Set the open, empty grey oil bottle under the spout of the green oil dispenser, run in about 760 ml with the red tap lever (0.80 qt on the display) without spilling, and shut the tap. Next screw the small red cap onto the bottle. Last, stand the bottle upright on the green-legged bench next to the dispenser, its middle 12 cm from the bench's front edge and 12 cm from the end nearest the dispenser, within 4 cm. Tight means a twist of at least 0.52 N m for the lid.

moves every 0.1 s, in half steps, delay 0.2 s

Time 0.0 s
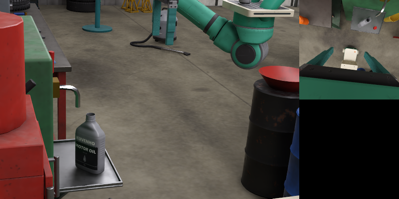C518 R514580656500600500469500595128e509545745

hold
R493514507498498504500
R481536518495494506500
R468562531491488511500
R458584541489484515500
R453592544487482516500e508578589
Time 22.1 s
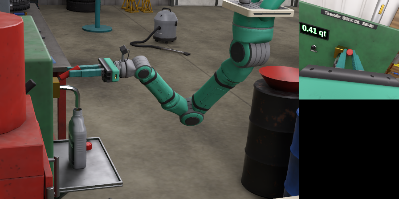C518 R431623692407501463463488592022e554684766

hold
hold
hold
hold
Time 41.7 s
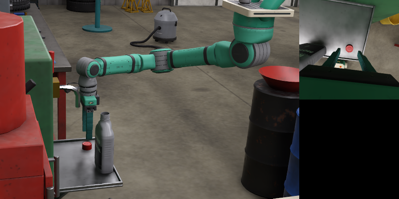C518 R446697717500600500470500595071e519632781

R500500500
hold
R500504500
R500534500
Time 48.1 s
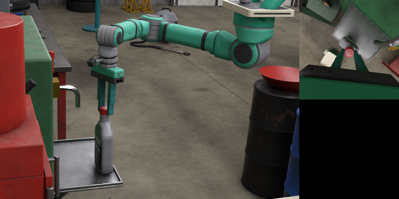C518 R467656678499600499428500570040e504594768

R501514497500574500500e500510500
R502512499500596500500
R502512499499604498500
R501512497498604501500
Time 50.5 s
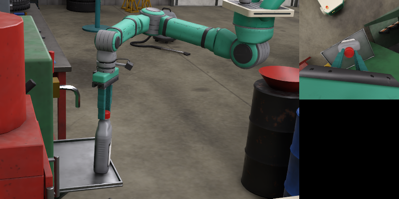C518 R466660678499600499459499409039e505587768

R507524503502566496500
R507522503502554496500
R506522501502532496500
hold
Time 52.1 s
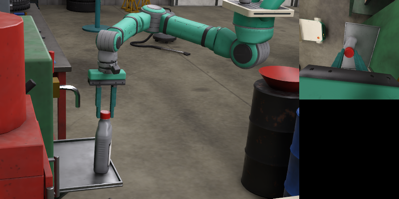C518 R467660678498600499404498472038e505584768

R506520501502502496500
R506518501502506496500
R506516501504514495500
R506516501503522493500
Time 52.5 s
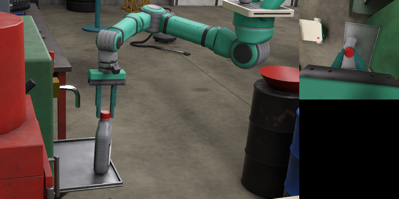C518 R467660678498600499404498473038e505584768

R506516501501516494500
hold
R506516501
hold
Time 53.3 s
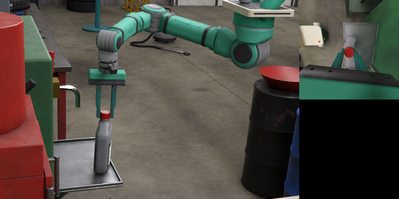C518 R467660678498600499401498484038e505583768

R506494501
R506492501
hold
hold
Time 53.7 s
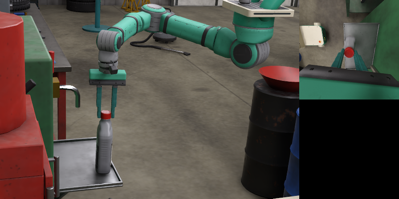C518 R468660678499600499401499484038e505583768

R501494502
hold
hold
R499498498
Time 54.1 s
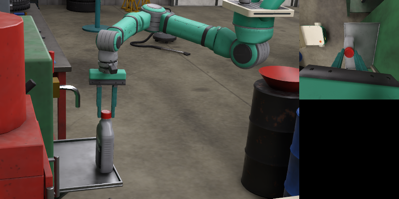C518 R468660678499600499401499484038e505583768

R497502499502500499532
R497502499502500499500
hold
hold
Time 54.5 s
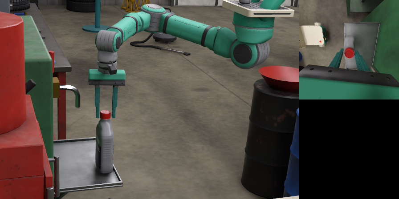C518 R467660678499600500401499484062e505583768

R500500500500496500500
R501498497500478500500
R499496496500454500500
R501496497500426500500e496514498
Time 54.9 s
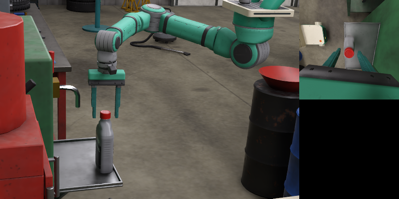C518 R467660678500600500403500477070e505583767

R500498500500404500500e497520499
R500500500500396500500e497516499
R500500500500394500500e497512499
R500500500500394500500e497512499
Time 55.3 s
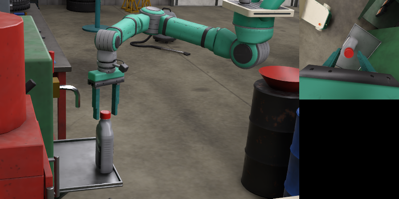C518 R467660678500600500439500421070e504587767

R497500499500396500500e497512499
R499500498500396500500e498512501
R500500500500394500500
R500500500500394500500
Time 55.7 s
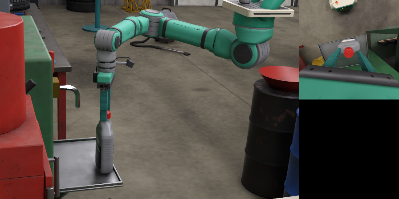C518 R467660678500600500506500400070e504589767

R500500500500396500500
R500500500500396500500
R500498500500394500500
R500498500500394500500
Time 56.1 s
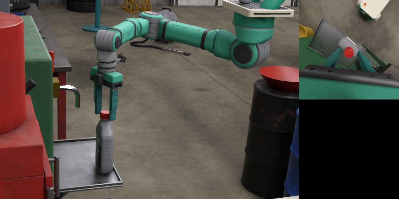C518 R467660678500600500577500436070e504590767

R500500500500396500500e499516503
R500500500499396498500
R500500500499394498500
R500500500500394500500
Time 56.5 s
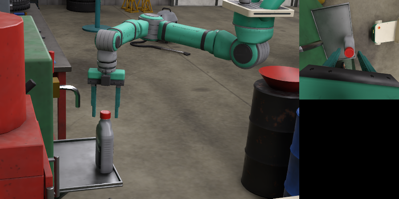C518 R467660678500600500599500512070e504593767

R500500500500394500500
R500500500500396500500
R500500500500400500500
R500500500500418500500
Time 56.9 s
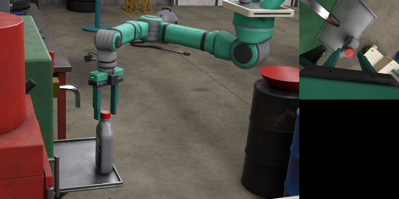C518 R467660678500600500559500581070e504594767

R500500500500442500500
R500500500500466500500
R500500500500482500500
R500500500500492500500
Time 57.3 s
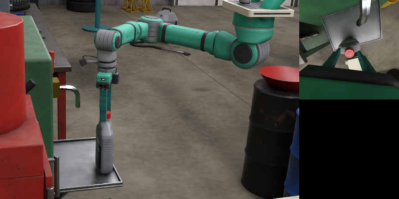C518 R467660678500600500507500600070e504595767

hold
hold
hold
R499502503500500500460
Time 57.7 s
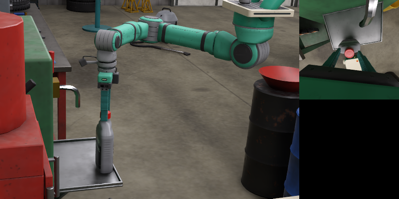C518 R467660678500600500501500600070e504595767

R499502503500500500460
R501502502500500500460
R500500500500500500461
R500502500500502500500
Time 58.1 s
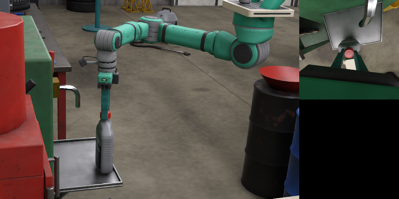C518 R467660678500600500501500600039e504595768

R502506499500508500500
R503514501500520500500
R503516501500548500500e500514500
R503518501502576499500
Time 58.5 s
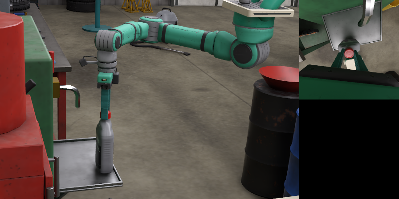C518 R467660678500600500506500600039e504595768

R502520499502592499500
R503520501500592500500
R503520501500558500500
R503518501502520499500
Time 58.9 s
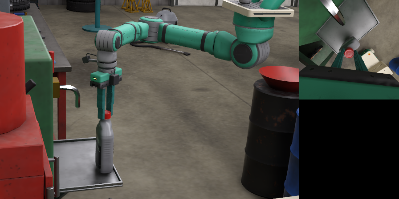C518 R467660678500600500560500580039e504595768

hold
hold
R503520501502546499500
R503520501502590499500
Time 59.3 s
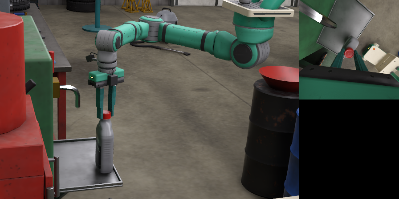C518 R467660678499600500573501569039e504595768

R503520501501602497500e499510498
R503520501501596497500e499512498
R503520501502560499500
R503518501501522497500
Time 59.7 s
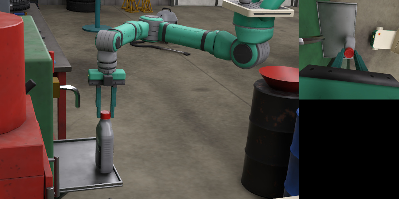C518 R467660678499600500599501513039e504594768

hold
hold
R502518499499544498500
R502520499499590498500
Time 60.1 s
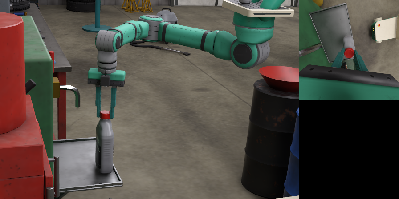C518 R467660678499600500600501495039e504594768

R502520499501604497500
R502520499499596498500
R503518501499562498500
hold
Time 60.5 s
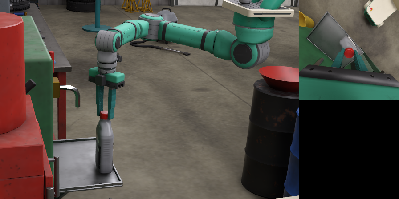C518 R467660678499600500579501438039e504593767

hold
hold
R502494499e498506497
R498470494499500496500
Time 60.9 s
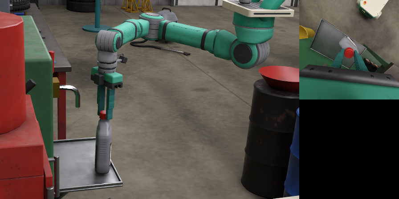C518 R467660678499600500568501426039e504592768

R503444469501494497500
R508428441502492499500
R514426418500492500500
R519432407498492501500
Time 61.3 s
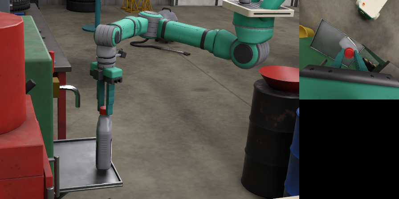C518 R467653674500600501569500428039e503590765

R522440400498492501500
R521448399500492500500
R521458396500492500500
R523468392498492501500
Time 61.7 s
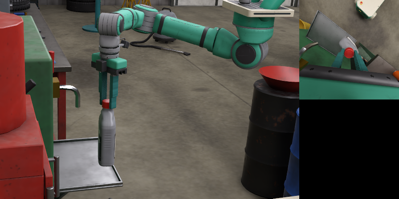C518 R471640653500600501573500432039e497581748

R521478389498492501500
R522486386498492501500e489500396
R522492386498492501500
R522496386498492501500
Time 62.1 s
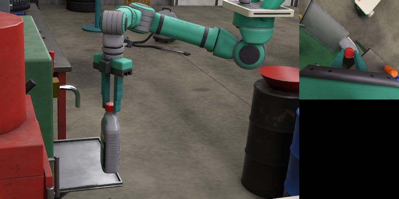C518 R476634628500600501577500437039e493576725

R520496384498492501500
R520494384498492501500
R520494384498492501500
R520494384498492501500
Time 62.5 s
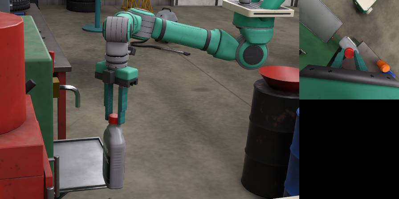C518 R481634603501600501581500442039e493577701

R520494387498492501500
R522494386499492503500
R520496387499492503500
R517500394498492501500
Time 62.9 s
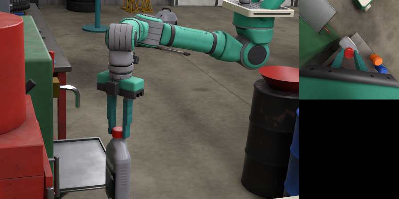C518 R486634577501600501585499447039e500577674

R510510423497494502500
R506522452498496504500
R499530481
R501530494
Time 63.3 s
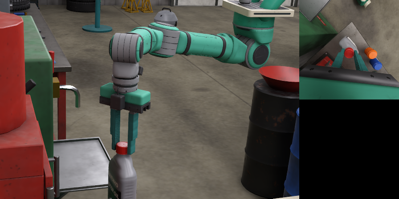C518 R490636557501600500587499451039e513578650

R497518502
R498508501
R500502500
hold
